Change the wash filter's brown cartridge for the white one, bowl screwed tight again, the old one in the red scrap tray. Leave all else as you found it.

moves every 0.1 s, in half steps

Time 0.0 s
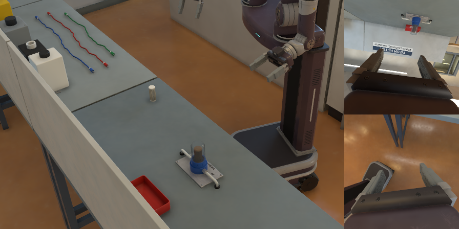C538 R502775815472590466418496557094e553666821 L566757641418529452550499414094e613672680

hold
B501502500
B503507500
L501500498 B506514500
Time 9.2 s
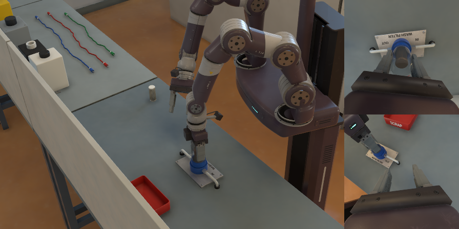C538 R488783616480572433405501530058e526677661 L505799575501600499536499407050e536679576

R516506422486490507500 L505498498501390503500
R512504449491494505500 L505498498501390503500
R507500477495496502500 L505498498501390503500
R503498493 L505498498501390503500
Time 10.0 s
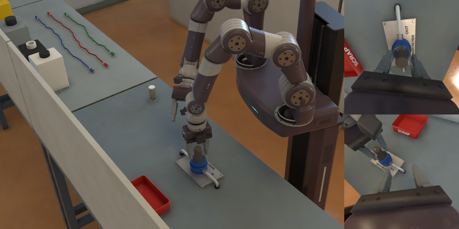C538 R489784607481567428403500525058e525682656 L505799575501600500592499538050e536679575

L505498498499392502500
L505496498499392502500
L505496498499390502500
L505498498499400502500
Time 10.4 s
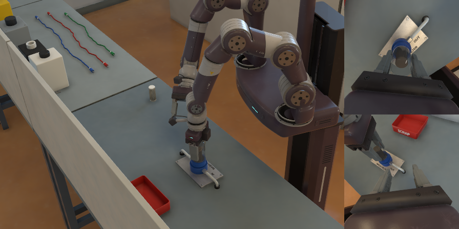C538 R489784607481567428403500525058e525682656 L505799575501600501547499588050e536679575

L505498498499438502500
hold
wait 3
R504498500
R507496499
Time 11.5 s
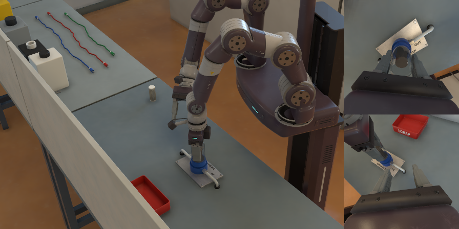C538 R490784606481567428403500525058e526681656 L505799575501600501522499598061e537679575

hold
L502498501499528502500
L500498500497574501500
L500498500498604499500
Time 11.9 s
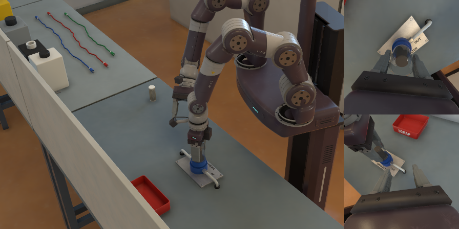C538 R490784606481567428403500525058e526681656 L505799575500600500545500589058e537679575

L502498501500612500500
L502498501500614500500
L502498501500614500500
L500500500500614500500
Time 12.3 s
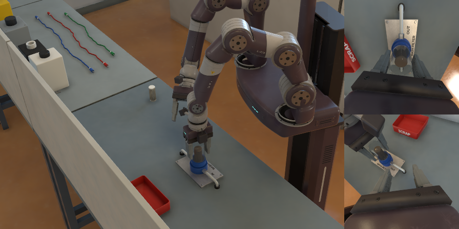C538 R490784606481567428403500525058e526681656 L505798575500600500596500527058e537679575

L500500500499614502500
L502498501497614501500
L502498501498614499500
R502498501 L502498501498614499500
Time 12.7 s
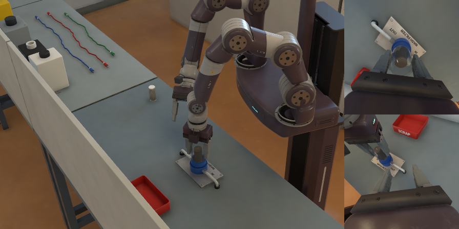C538 R490784606481567428403500525058e526681656 L505799575500600500585500447058e537679575

L503498499500614500500
L503498499500614500500
L500498500500614500500
L500500500498614499500
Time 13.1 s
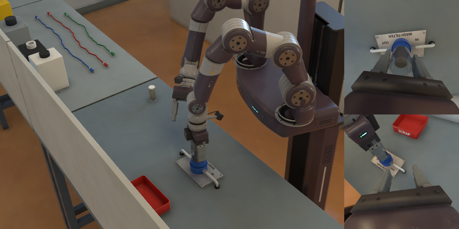C538 R490784606481567428403500525058e526681656 L505798575500600500528500404058e537679575

L502500501497614501500
L502498501499614502500
L502498501500614500500
L502498501498614499500
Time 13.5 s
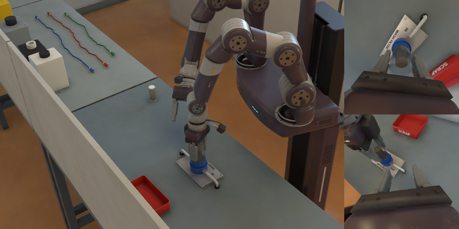C538 R490784606481567428403500525058e526681656 L505799575500600500439500421058e537679575

L500498500498616499500
L500498500499614502500
L502498501499614502500
L503498499498614499500
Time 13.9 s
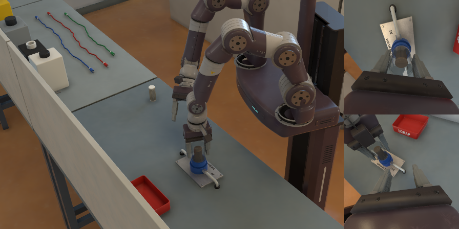C538 R490784606481567428403500525058e526681656 L504798575500600500400500493058e537679575

L503500499498614499500
L502500501500584500500
L502498501500540500500
hold
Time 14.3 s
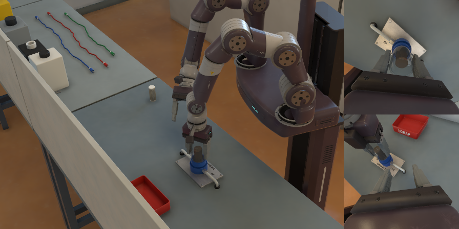C538 R490784606481567428403500525058e526681656 L505799575501600500413500549058e537679575

L502498501499500502482
hold
hold
hold
hold
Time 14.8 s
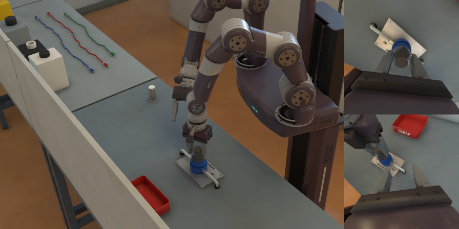C538 R490784606481567428403500525058e526681656 L504799575500600500414500550050e537679576

L502498501500472500500
L502498501502426501500
L502498501502396501500
L502498501502386501500
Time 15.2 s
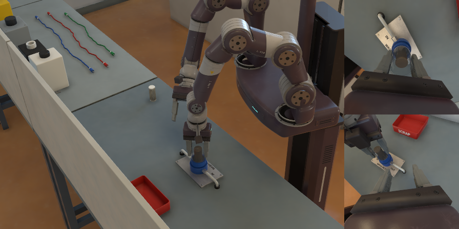C538 R490784606481567428403500525058e526681656 L505798575500600499400500508050e537679576

L502498501502386501500
L500498500502386501500
L500498500502386501500
L500498500504386501500
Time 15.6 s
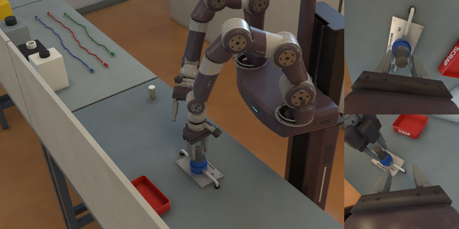C538 R490784606481567428403500525058e526681656 L505798575501600499427500431050e537679576

L500498500503386503500
L500498500503384503500
L500498500503384503500
L500498500503386503500
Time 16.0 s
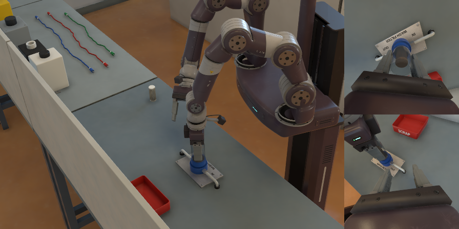C538 R490784606481567428403500525058e526681656 L505798575501600499493499400050e536679576

L500498500501386503500
L500498500501386503500
L500498500500386504500
L500498500500386504500
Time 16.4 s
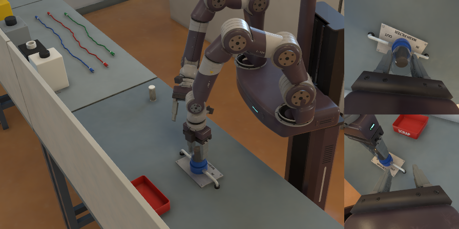C538 R490784606481567428403500525058e526681656 L505798575502600500569499428050e536679575

L501498498500386504500
L501498498500386504500
L501498498499386504500
L501498498499386502500
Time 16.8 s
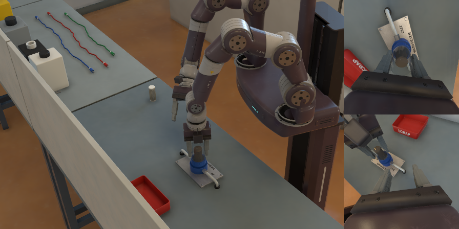C538 R490784606481567428403500525058e526681656 L505798575501600500599499513050e537679575

L501498498499386502500
L501498498499386502500
L501498498499386502500
L501498498499388502500
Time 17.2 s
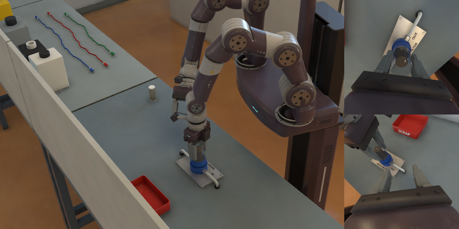C538 R490784606481567428403500525058e526681656 L505798575501600501556499583050e537679575

L501498498499416502500
L501498498499460502500
hold
hold
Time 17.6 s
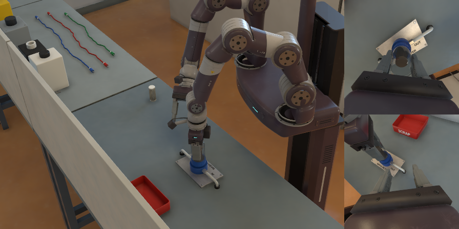C538 R490784606481567428403500525058e526681656 L504798575501600501521499598050e537679575

L501498498499500502510
L501498498499500502507
hold
hold
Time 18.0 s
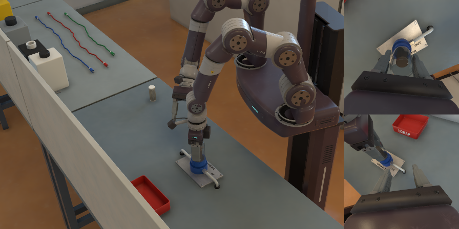C538 R490784606481567428403500525058e526681656 L504798575500600500521500598057e537679575

L504500501498512499500
L504500501498552499500
L502498501500592500500
L502498501500612500500
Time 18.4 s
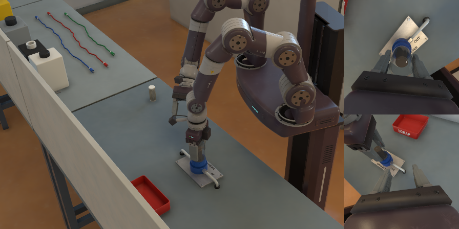C538 R490784606481567428403500525058e526681656 L504798575500600500553500585057e537679575

L502498501499614502500
L502498501499614502500
L503498499500614500500
L503500499498614499500
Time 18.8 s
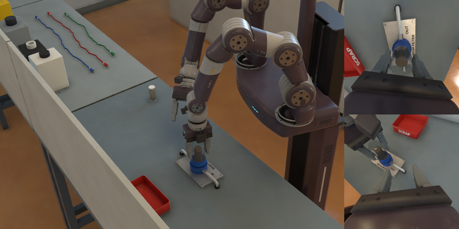C538 R490784606481567428403500525058e526681656 L505798575500600500599500517057e537679575

L502500501498614499500
L502498501500614500500
L502498501500614500500
L502498501500614500500
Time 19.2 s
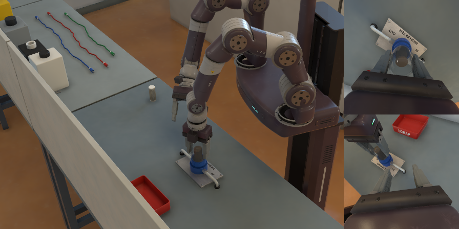C538 R490784606481567428403500525058e526681656 L504798575500600500579500438057e537679575

L502498501497614501500
L501498498497614501500
L503500499498614499500
L502500501500614500500
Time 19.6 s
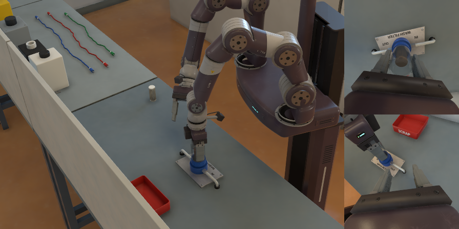C538 R490784606481567428403500525058e526681656 L504798575500600500517500401057e537679575

L502498501500614500500
L502498501498614499500
L502498501497614501500
L502498501500614500500
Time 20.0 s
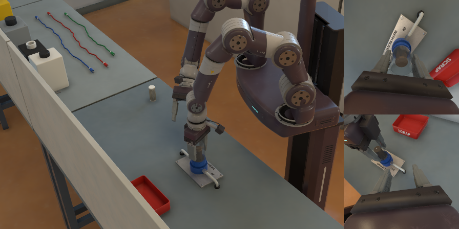C538 R490784606481567428403500525058e526681656 L504798575500600500438500421057e537679576

L503498499500614500500
L501498498499614502500
L502498501497614501500
L502498501498614499500
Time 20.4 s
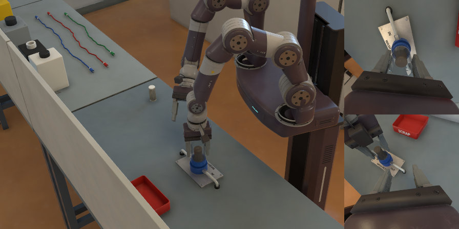C538 R490784606481567428403500525058e526681656 L504798575500600500400500504057e537679575

L502500501498604499500
L503500499500564500500
hold
hold
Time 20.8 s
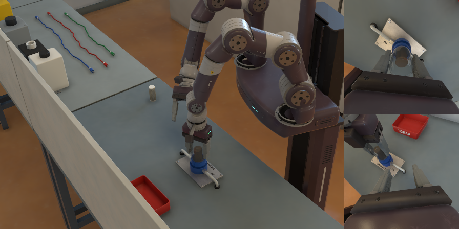C538 R490784606481567428403500525058e526681656 L504798575500600500414500551057e537679575

L502498501499498502483
hold
L502498501500500500500
hold
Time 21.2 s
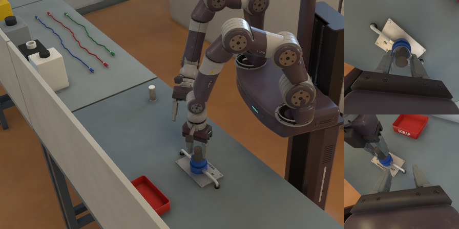C538 R490784606481567428403500525058e526681656 L504798575500600500414500550050e537679575

L502498501500490500500
L502498501500450500500
L502498501502408501500
L502498501502388501500
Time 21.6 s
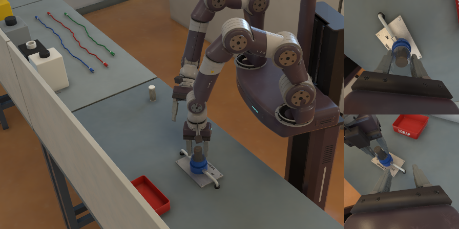C538 R490784606481567428403500525058e526681656 L504798575500600499400500508050e537679575

L502498501502386501500
L502498501502386501500
L502498501502386501500
L500498500502386501500
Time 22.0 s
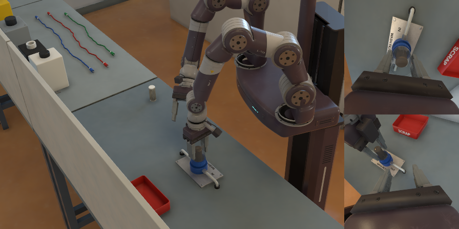C538 R490784606481567428403500525058e526681656 L505798575501600499427500431050e537679576

L500498500504386501500
L500498500503386503500
L500498500503386503500
L500498500503384503500
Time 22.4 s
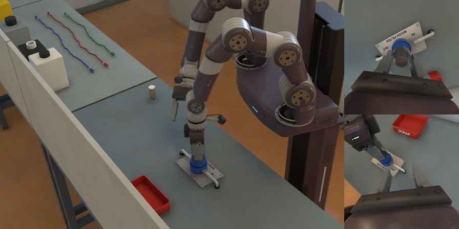C538 R490784606481567428403500525058e526681656 L505798575501600499502499400050e537679576

L500498500501386503500
L500498500501386503500
L498498499501386503500
L498498499501386503500
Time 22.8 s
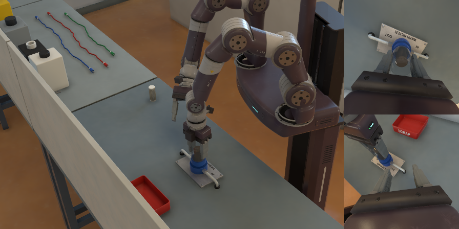C538 R490784606481567428403500525058e526681656 L505798575502600500576499435050e537679576

L499498497500386504500
L499498497500386504500
L501498498500386504500
L501498498499386502500
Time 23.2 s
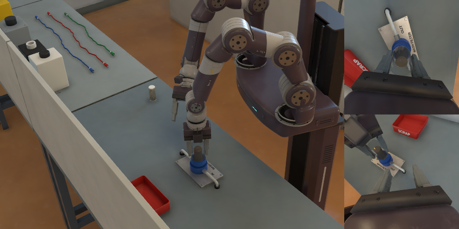C538 R490784606481567428403500525058e526681656 L505798575501600500599499513050e537679575

L501498498499386502500
L501498498499386502500
L501498498499386502500
L501498498499386502500
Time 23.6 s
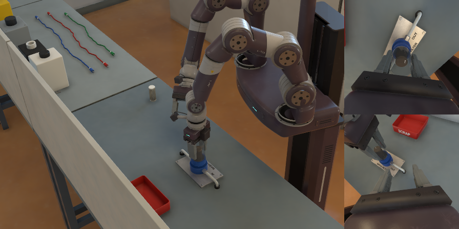C538 R490784606481567428403500525058e526681656 L504797575501600501557499582050e537679575

L501498498499396502500
L503498499499436502500
hold
L503498499
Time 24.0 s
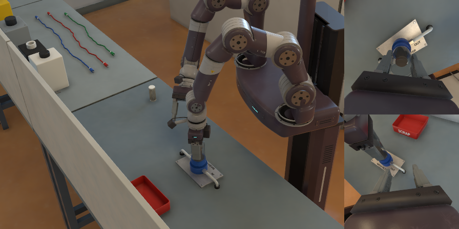C538 R490784606481567428403500525058e526681656 L504797575501600501522499598050e537679575

hold
L503498499499500502510
L503498499499500502508
hold
hold
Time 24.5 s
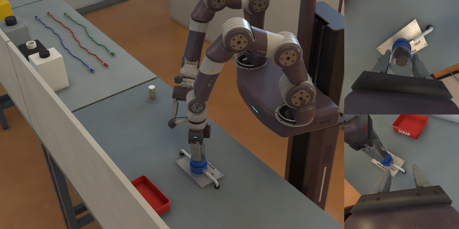C538 R490784606481567428403500525058e526681656 L505797575500600500521500598058e537678575

L500498500500510500500
L500498500498550499500
L502498501497592501500
L502500501499612502500
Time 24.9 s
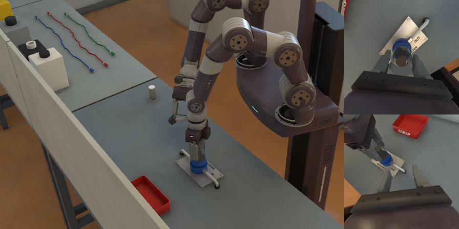C538 R490784606481567428403500525058e526681656 L504797575500600500553500585058e537678576

L503500499500614500500
L503498499500614500500
L502498501500614500500
L502498501498614499500
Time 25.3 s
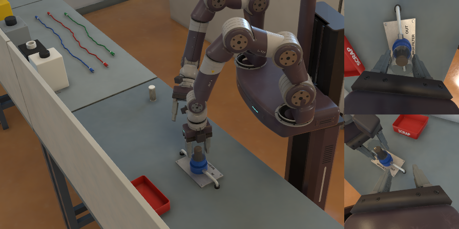C538 R490784606481567428403500525058e526681656 L504797575500600500599500517058e537678575

L502498501498614499500
L502498501500614500500
L502500501500614500500
L503500499499614502500
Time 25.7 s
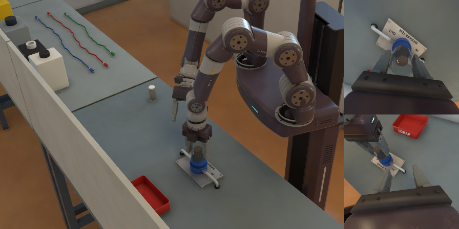C538 R490784606481567428403500525058e526681656 L504797575500600500579500438058e537678575

L502498501499614502500
L502498501498614499500
L500498500498614499500
L500498500498614499500
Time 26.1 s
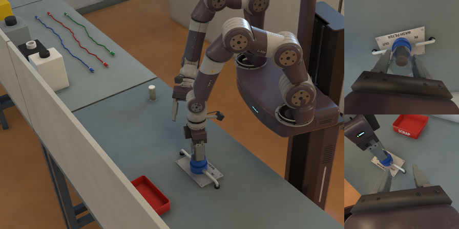C538 R490784606481567428403500525058e526681656 L504797575500600500507500400058e537679575

L503498499500614500500
L503498499500614500500
L502498501499614502500
L502500501497614501500
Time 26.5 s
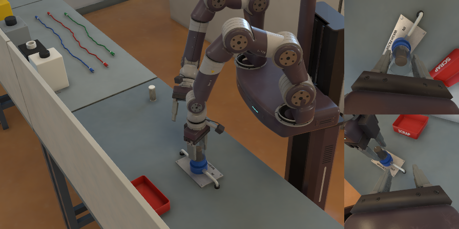C538 R490784606481567428403500525058e526681656 L504797575500600500430500428058e537678575

L502500501497614501500
L502498501500614500500
L502498501500604500500
L501498498500562500500
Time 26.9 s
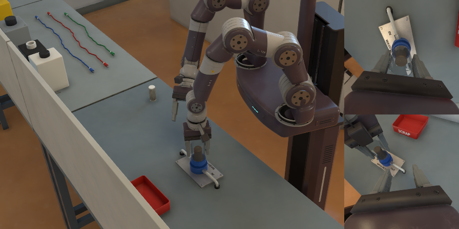C538 R490784606481567428403500525058e526681656 L504797575500600500400500493058e537679575

L503498499500522500500
hold
L502498501499500502482
hold
